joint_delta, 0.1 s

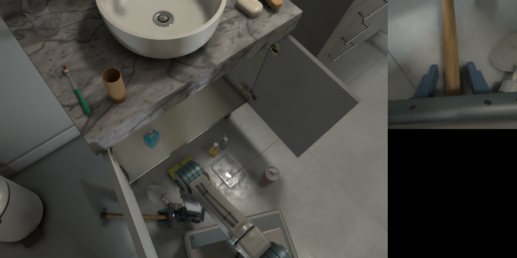R joints -26 96 1 104 -40 -64 -18, 362 303 18, 19 75 -63, 97 -24 0, 44. Torso joints 26. Camera 128 266 1496, 41 -15 -90, -24 -97 5

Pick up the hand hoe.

R500500500500500500500460
